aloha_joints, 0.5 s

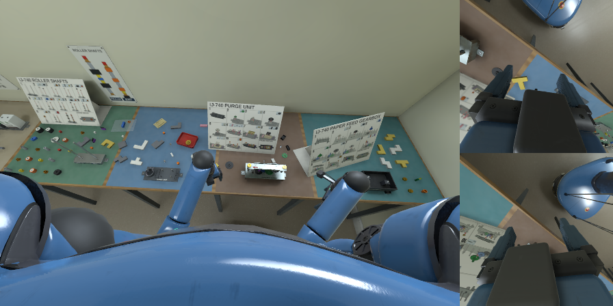R joints 40 -8 118 0 -110 87, 309 -409 967, 0 0 -100, -80 61 0, 94. L joints -20 -7 117 0 -110 -135, 367 112 967, 0 0 -100, -43 90 0, 94. Torso joints 817. Base. Camera 97 3 1726, 50 2 -87, 5 -100 0
[-0.351, -0.118, 2.036, -0.005, -1.919, -2.350, 1.00, 0.700, -0.134, 2.054, 0.000, -1.918, 1.523, 0.99, 0.817, 0.000, 0.000, 0.000]

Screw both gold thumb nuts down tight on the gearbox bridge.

done
